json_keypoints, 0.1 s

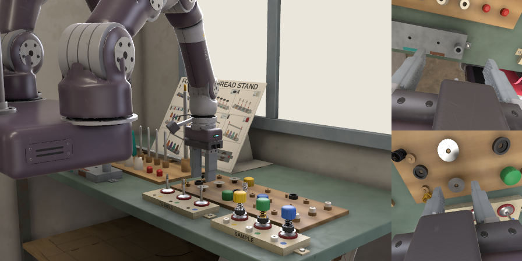R 461 1 54, 0 0 -100, 0 -100 0, 45. L 396 311 190, 0 0 -100, 0 -100 0, 94. Base. Camera -360 -944 385, 63 75 -17, 76 -65 -1
{"right": {"points": [461.2, 0.7, 174.2, 460.7, 33.0, 54.2, 460.7, -31.8, 54.3]}, "left": {"points": [396.0, 311.3, 309.7, 395.7, 254.2, 189.7, 395.7, 368.2, 189.6]}, "base": [0.0, 0.0, 0.000]}

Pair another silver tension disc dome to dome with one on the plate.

{"right": {"points": [460.6, 1.4, 168.4, 460.2, 33.6, 48.4, 460.2, -31.1, 48.4]}, "left": {"points": [396.4, 311.2, 309.6, 396.0, 254.1, 189.6, 396.0, 368.1, 189.5]}, "base": [0.1, 0.0, 0.000]}
